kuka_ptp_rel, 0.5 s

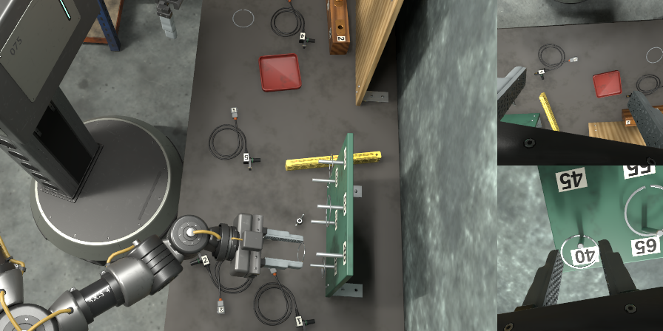R joints 82 44 -103 106 6 -46 87, 713 -195 254, 93 26 -25, -28 96 -5, 39. L joints 136 26 -93 130 -74 42 -161, 356 151 399, 0 0 -100, 0 100 0, 110. Torso joints 753. Base. Camera 705 -430 1295, -12 33 -94, 94 34 0

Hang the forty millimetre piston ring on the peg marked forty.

R: PTP_REL {A1 0.33, A2 -5.25, A3 0.32, A4 -10.17, A5 -2.02, A6 4.96, A7 2.57}
R: GRIP(37.2)
L: PTP_REL {A1 -0.02, A2 -0.05, A3 0.04, A4 0.07, A5 0.05, A6 -0.04, A7 0.14}
